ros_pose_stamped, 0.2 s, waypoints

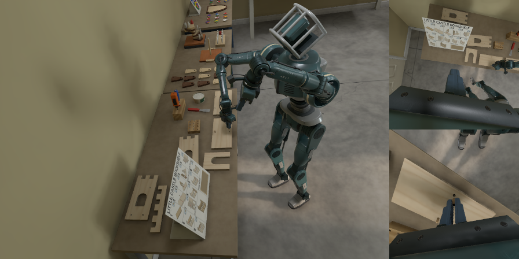R 398 -208 70, 0 -1 -100, -26 97 0, 6. L 565 274 653, 33 -22 -92, -56 -83 -1, 0. Base. Camera 985 1047 1386, -19 -71 -68, -90 41 -17
right_pose: {position: {x: 0.3985, y: -0.2077, z: 0.0703}, orientation: {x: 0.131, y: -0.991, z: 0.002, w: 0.002}}
right_gripper: {position: 0.0063}
left_pose: {position: {x: 0.5648, y: 0.2735, z: 0.6530}, orientation: {x: 0.936, y: -0.290, z: 0.194, w: 0.056}}
left_gripper: {position: 0.0000}
base: {forward: 0.0000, left: 0.0000, turn_left: 0.000}

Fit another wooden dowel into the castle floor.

right_pose: {position: {x: 0.3989, y: -0.2081, z: 0.0608}, orientation: {x: 0.131, y: -0.991, z: 0.002, w: 0.002}}
right_gripper: {position: 0.0000}
left_pose: {position: {x: 0.5649, y: 0.2738, z: 0.6529}, orientation: {x: 0.935, y: -0.290, z: 0.194, w: 0.056}}
base: {forward: 0.0002, left: 0.0000, turn_left: 0.000}
